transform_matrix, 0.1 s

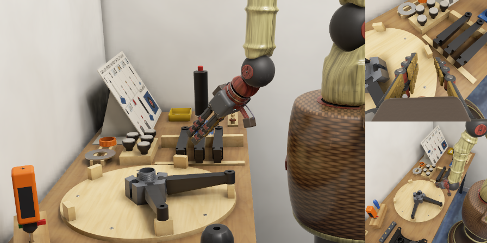R 431 61 140, 62 -35 -70, -49 -87 0, 37. Base. Camera 87 1429 582, 27 -92 -28, -96 -27 -4
matrix: 0.614 -0.487 0.621 0.431 -0.342 -0.874 -0.346 0.061 0.711 0.000 -0.703 0.140; gripper: 0.037
base: 0.000 0.000 0.000

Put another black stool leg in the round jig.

matrix: 0.491 -0.715 0.498 0.429 -0.494 -0.699 -0.517 0.002 0.718 0.008 -0.696 0.129
